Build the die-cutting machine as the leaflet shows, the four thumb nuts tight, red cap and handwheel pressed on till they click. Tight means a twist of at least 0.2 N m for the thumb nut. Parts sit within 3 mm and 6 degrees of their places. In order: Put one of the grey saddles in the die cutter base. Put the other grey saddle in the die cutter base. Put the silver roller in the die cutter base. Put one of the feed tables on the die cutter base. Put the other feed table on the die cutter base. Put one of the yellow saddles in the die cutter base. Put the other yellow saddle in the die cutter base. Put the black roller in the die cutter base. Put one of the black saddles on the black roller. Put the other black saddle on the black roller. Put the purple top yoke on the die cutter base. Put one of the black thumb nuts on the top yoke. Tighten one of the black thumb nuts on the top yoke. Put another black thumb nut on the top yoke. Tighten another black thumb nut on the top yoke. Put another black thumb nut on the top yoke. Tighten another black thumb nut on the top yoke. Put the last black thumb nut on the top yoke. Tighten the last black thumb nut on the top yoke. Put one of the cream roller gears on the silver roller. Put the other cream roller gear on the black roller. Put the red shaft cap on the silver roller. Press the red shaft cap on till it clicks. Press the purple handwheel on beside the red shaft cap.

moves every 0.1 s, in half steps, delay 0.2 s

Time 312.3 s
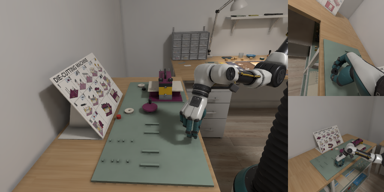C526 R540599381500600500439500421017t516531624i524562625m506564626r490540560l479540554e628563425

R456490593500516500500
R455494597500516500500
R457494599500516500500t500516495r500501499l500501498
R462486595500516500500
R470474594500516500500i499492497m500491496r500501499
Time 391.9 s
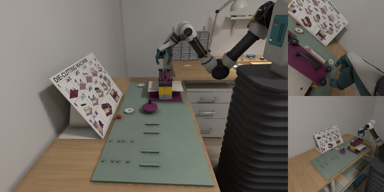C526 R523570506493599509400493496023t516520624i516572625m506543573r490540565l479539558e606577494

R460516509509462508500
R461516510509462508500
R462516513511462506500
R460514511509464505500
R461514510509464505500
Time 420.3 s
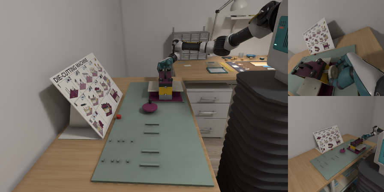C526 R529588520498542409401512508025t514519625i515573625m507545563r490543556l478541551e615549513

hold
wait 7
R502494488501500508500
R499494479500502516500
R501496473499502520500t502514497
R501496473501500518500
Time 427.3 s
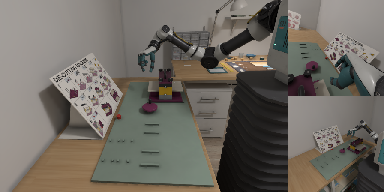C526 R498569472495591459426469440021t515521624i516572625m507543575r490540566l479539560e586562486

R456498424526482518500
R456502421528480520500
R456516421529480518500
R456530421529480518500
R457548422526480518500
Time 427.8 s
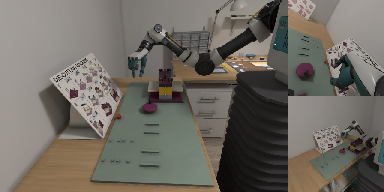C526 R485570453484597480444475421021t515521624i516572625m507543575r490540566l479539560e572562462

R456558424528480520500
R458564425528480520500
R459564423526480518500
R460562429525482517500
R463554437523484516500
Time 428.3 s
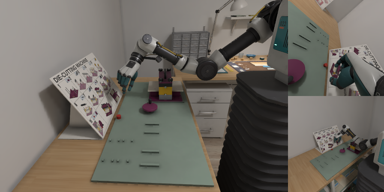C526 R473585433470595500463488408021t515521624i516572625m507543575r490540566l479539560e568560440

R475540454517488514500
R486522473511494509500
R494510488505498504500
hold
hold
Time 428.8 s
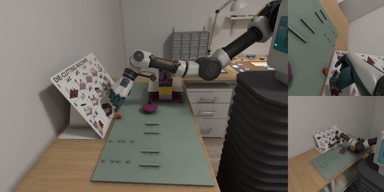C526 R465596421460591511475500403021t515521624i516572625m507543575r490540566l479539560e566556432

hold
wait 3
R503504497
R504512498
R504524498
R504532498
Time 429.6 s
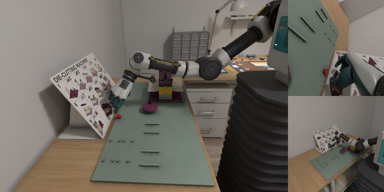C526 R465598421459591510475500403021t515521624i516572625m507543575r490540566l479539560e566556432

R503532497
R503526497
R501516498
R501508498
hold
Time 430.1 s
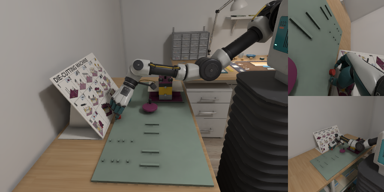C526 R465606421459591510475500403021t515521624i516572625m507543575r490540566l479539560e566557433

hold
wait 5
Rt500505500i499496500
hold
Rt500505500i500496500
Rt500504500i500495500
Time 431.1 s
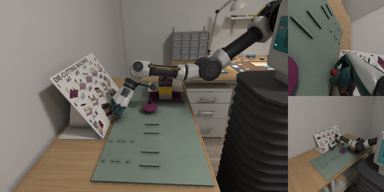C526 R465607421459591510475500403017t515525624i515570625m507543575r490540566l479539560e566557433

Rt500504500i500495500
Rt500504500i500495500
Rt500504500i500495500
Rt500499500i500499500
Rt501508497i502491497m500500498r500500499l500500499
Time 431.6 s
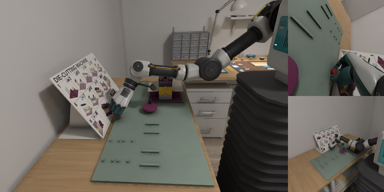C526 R465607421459591510475500403009t515530625i515564626m507543575r490540566l479539560e566557433

Rt502518494i503482493m500500497r500500497l501500497
Rt503525491i504477491m500500497
Rm500500497r500500497l501500497
R504490498m500500497r500500497l501500497
R504480498m500500497r500500497
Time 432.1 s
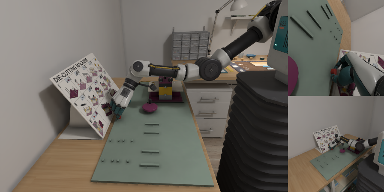C526 R465607421459591510475500403006t515532624i516561625m507544571r490540563l479539557e566557433

R505466504i503478491m500500497r500500497l500500498
R510450513497502497500
R521444532491506495500m500500497r500501497l500500498
R534448553486512492500
R546454573483514486500m500500497l500501498
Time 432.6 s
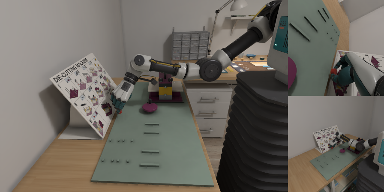C526 R467597424461592508473497404006t515532624i515561625m507544567r490540559l479539553e567559434

R552460583480516484500r499501498
R552464588477516484500
R554466589477518484500m500501499r500501499l500501499
R555464591477518484500
R557466589478518482500r500502499l500501500
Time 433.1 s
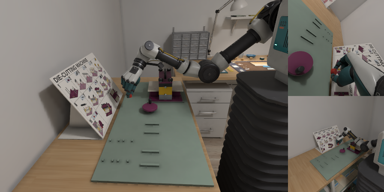C526 R480587446473596496458485411006t515532624i515561625m507544564r490541556l478541551e574566453

R557466589478516482500
R555466588477516484500
R555466588477518484500
R554464589477518484500
R555466588477516484500
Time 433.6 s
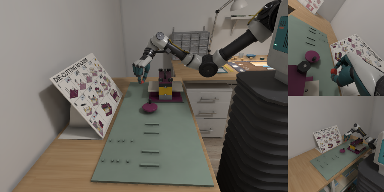C526 R495579470486597480441475423006t515532624i515561625m507545563r490543556l478542551e586566480

R555466588478516485500
R557466589478518485500
R555466588477518484500
R555472588477518484500
R555482588477516484500
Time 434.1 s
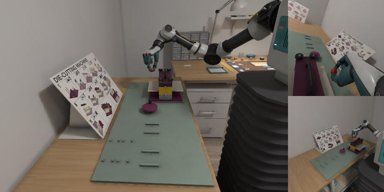C526 R510571493495592462426471439006t515532624i515561625m507545563r490543556l478542551e601555504

R557494589477516484500
R558506588478518485500
R553516581477518484500
R546524568477518484500
R535532546477518484500
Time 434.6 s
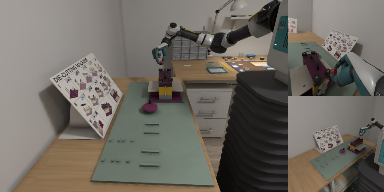C526 R524570516500582443413471459006t515532624i515561625m507545563r490543556l478542551e612543516

R521540522477518481500
R509546505477518481500
R502550494477520481500
R502550491475520483500
R503550490475520483500
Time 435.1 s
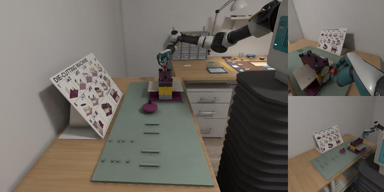C526 R528582523501568426404480480006t515532624i515561625m507545563r490543556l478542551e612545515

R503550490474520482500
R502548488475520483500
R502544488477518484500
R503540487481516485500
R503528487486514489500
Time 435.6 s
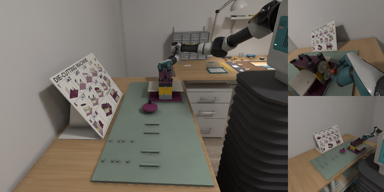C526 R528595520496549413400493501006t515532624i515561625m507545563r490543556l478542551e611551511

R502516488491508492500
R502504491495504496500
hold
R503496497
hold
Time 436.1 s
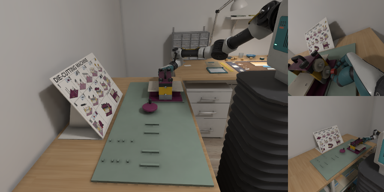C526 R528600518492542410400500509006t515532624i515561625m507545563r490543556l478542551e612554509

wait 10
R504494495
hold
hold
hold
R502496491502502501500
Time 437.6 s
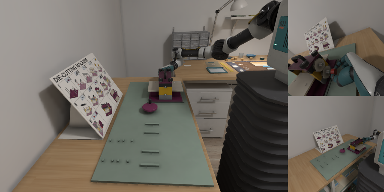C526 R528599518492542410400500509006t515532624i516561625m507545563r490543556l478542551e612554509

R502496481502504501500
R503496477503506500500
R502496478
R502496481
R501496483
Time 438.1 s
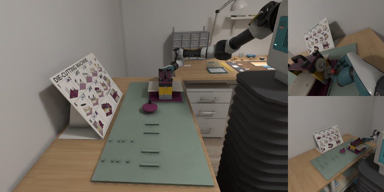C526 R528600515490544411401500511006t515532624i516561625m507545563r490543556l478542551e619555510

R500496487
R502496488
hold
hold
hold
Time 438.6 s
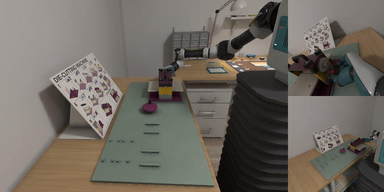C526 R528600512490544411401500512006t515532624i516562625m507545563r490543556l478542551e621555511

R501496496
R502496494
R502496491
hold
R502496494
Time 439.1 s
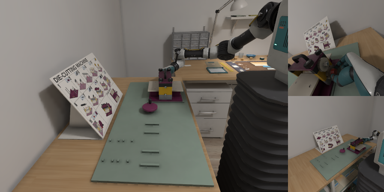C526 R528600512489544411401500512006t515532624i516562625m507545563r490543556l478542551e621555511

hold
hold
Rt502512496i502488496
Rt501500500i500499500
Rt500498500i500502500
Rt500496500i500504500
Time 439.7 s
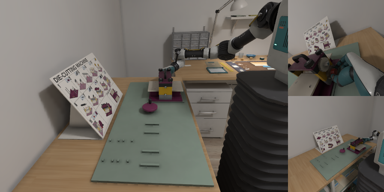C526 R528600511489544411401500512007t515531624i516562625m507545563r490543556l478542551e621555511

Rt500496500i500504500
hold
Rt500497500i500501500
Ri500501500m500499504r500499502l500499503
R502496501t500498500i500501500m500498507r500498506
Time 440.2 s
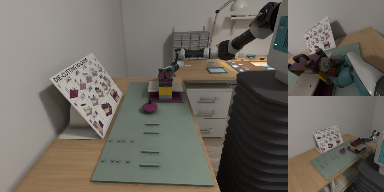C526 R528600511490544411401500512014t515527624i515567625m507545563r490543556l478542551e621555511

R502494510500498500500t500499501m499499507r500499504l501498506
R499494517499496502500t500499501i499501500m499500506r500497504
R494494523499494502500m499501503r500498504l500500503
R484496520498496499500i500501500m500500502l500500502
R472496509m500500502
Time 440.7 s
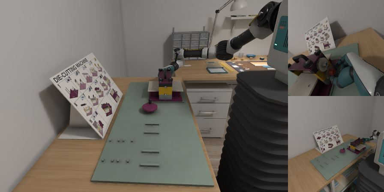C526 R528599515491543410400499509016t515525624i515569625m506543572r490539563l478539558e615555510

R471496497500498500500r500500502
R480496487l501500501
R491496482r500501501
R498496483r500501501
R499496479
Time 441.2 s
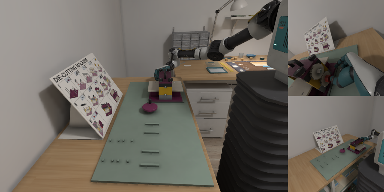C526 R522599516493542410400500508017t514524624i515570625m506543574r490539566l479539559e605554507

R499496479t503500500
R499498479
hold
R500500484t506500501
R499500492
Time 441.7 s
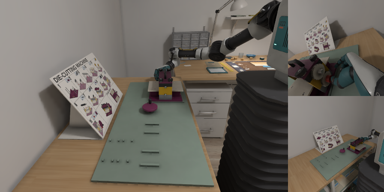C526 R522599515494543410400500507017t511525624i515570625m506543574r490540566l479539560e607555507

R504500498t507500501
R513498503t507500501
R524498502
R535496498
R533496488t502498500
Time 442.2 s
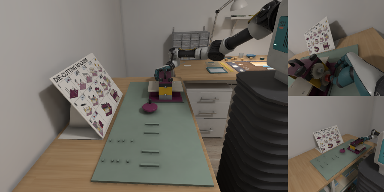C526 R524599516493542410400500507016t518526625i515570625m506543574r490540566l479539560e607554507

R519496479t498499500
R507496475t496500499
R502494478
R501496486t498500500
hold
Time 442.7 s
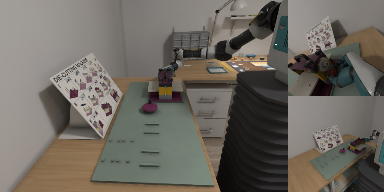C526 R528599512493542410400500508017t516525624i515570625m506543574r490540566l479539560e618555510

R501496496
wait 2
Rt500506500i500496500
hold
Rt500506500i500495500
Rt500505500i500495500
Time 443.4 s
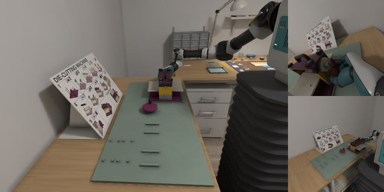C526 R528599511493542410400500508011t515529625i515567625m506543574r490540566l479539560e618556510

Rt500499500i500495500
Rt500501500i500499500
Rt501511497i501491497m500500499r500500499l500500499
Rt502521493i503482493m500500497r500500497l500500497
Rt503526490i504476490
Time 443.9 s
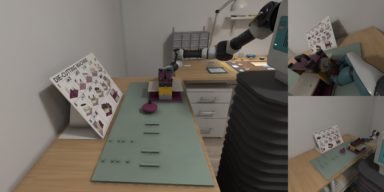C526 R528599511493542410400500508007t515531625i516563625m506543574r490540566l479539559e618556510

R503496497t502524490m500500497r500500497l501500497
R503496500t502524490m500500497r500500497
R503496503m500500497r500500497l501501498
R503496505t502524491m500500497r500500497l500500498
R502496507
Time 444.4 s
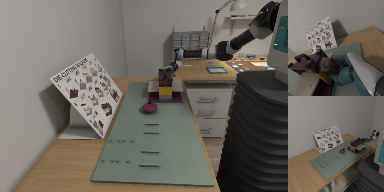C526 R528599511493542410400500508004t516533624i516562625m506543569r490540561l479540555e618555510

R504496508m500500497r500501497l500500498
hold
R502496507m500500497l500501498
Rm500501498r499501499
hold
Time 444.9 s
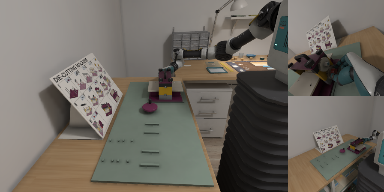C526 R528599512493542409400500507005t516533624i516562625m506543565r491541558l479540552e617556509

hold
R502496501m500501499r500501499l500501499
R501494498
R503494497
R502496494
hold
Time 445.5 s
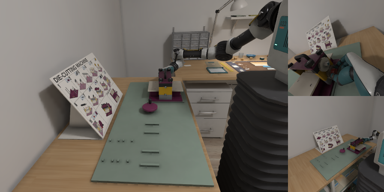C526 R528599511493542410400500508005t516533624i516562625m506545563r490542556l478542551e618556510

hold
hold
hold
hold
hold
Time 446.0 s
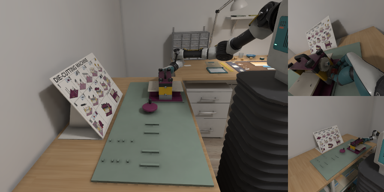C526 R528599511493542410400500508005t516533624i516562625m506545563r490542556l478542551e618556510

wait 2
Rt501512496i502488496
R501496496t499500500i500499500
Rt500498500i500502500
Rt500496500i500504500
Rt500492500i500506500m500500502r500499502l500499501
Rt500492500i500507500m500499506r500497503l501497503
Rt500493500i499507500r500499506l501498505
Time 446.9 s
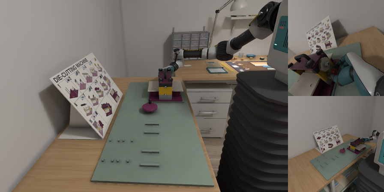C526 R528599511493542410400500508010t515530624i516566625m506545563r490542556l478542551e618556510

Rt500498500m500500506r500500504
R501496498t500501500i500498500m500500505r500499503l500500502
R503496503m500499505r500500502l500500502
R504496508m500500502r500500502
R503496515i500498500m500500502r500500502l500500502
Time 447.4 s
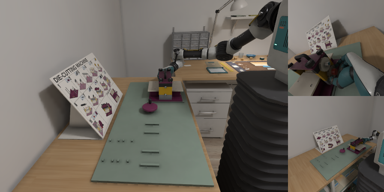C526 R528599511493542410400500508019t515523624i515572625m506544572r490540562l479539556e618556510

R502496520r500500502l500500502
R502496522r500500502
R504496521
R503496515
R504490508503500500500
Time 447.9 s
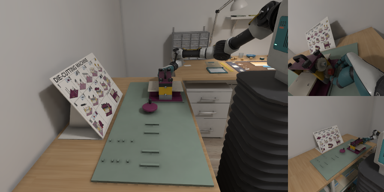C526 R528599517493542410400500508017t515524624i515569625m507544574r490540566l478539559e612554509

R503478503506502499500
R503460497511504496500
R498442490518504494500
R492428481523506493500
R484420472529508493500
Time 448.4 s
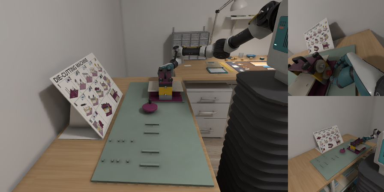C526 R528595519492547412400501510017t515524624i515569625m507544574r490540566l478539559e619550513

R477420461532508492500
R472424455532508492500
R472428455532508492500
R474434459529508493500
R478446467523506493500
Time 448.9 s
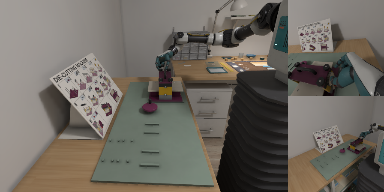C526 R523576511491570429402505517017t515524624i515569625m507544574r490540566l478539559e629536521

R483462476517504495500
R492478488508502499500
R498490493
hold
R501498498500500500500
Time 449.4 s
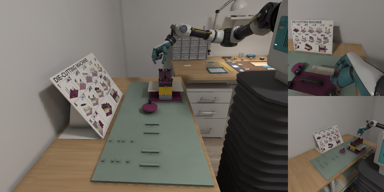C526 R518567505492581442403505522017t515524624i515569625m507544574r490540566l478539559e627538520

hold
Rt500499500i500501500
R501496496t500493501i501510502m499501507
Rt500480502i503522502m498509530
Rt500471500i503529500m497537547
Rt500472497i506525497m500557539
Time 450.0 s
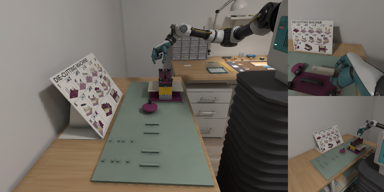C526 R519567505492581442403506522032t515516626i516581627m506544586r490540566l478539559e627538520

Ri506514497m502544519
Rm503526502
Rm501512499
hold
hold
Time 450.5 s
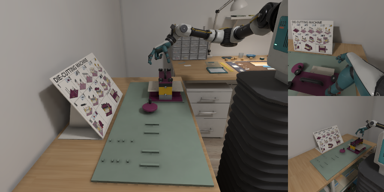C526 R519567505492581442403505522096t515488623i524606624m506603625r490540566l478539559e627538520

B498500504
B494501516
B487502533
B480503549
B476504560
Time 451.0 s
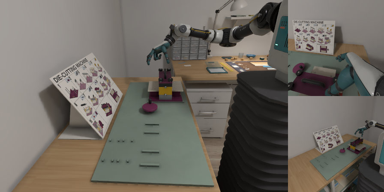C526 R515567499495581441402506517096t515488623i524606624m506606625r490540566l478539559e623538519

B474504567
B474504567
B475503562
B479503552
B486502537
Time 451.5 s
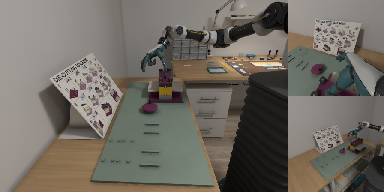C526 R509566466508581442400505494096t515488623i524606624m506606625r490540566l478539559e609538511

B493501520
hold
hold
hold
hold
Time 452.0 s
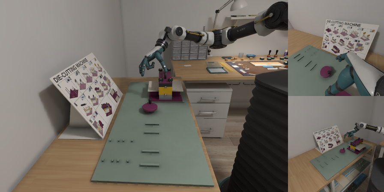C526 R508567457512581442401506487096t515488623i524606624m506606625r490540566l478539559e605538508

hold
hold
hold
hold
hold
